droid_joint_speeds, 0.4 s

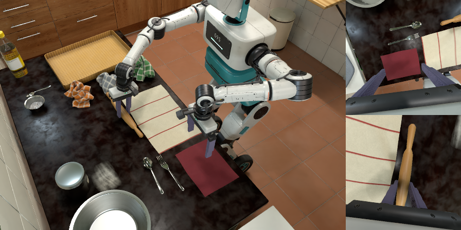R joints 91 -2 -102 40 -86 76 -56, 635 -28 808, 15 2 -99, 98 13 15, 38. L joints -35 124 37 98 117 -83 27, 444 369 952, 0 0 -100, 0 -100 0, 128. Torso joints 274. Base. Camera 834 911 1897, -29 -57 -77, -89 45 0

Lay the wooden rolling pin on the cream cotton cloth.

[0.11, 0.16, -0.05, 0.58, 0.07, 0.07, 0.44, 1.00, -0.02, 0.00, -0.01, 0.01, -0.01, 0.02, 0.01, 0.00, 0.011, 0.000, 0.000, 0.000]
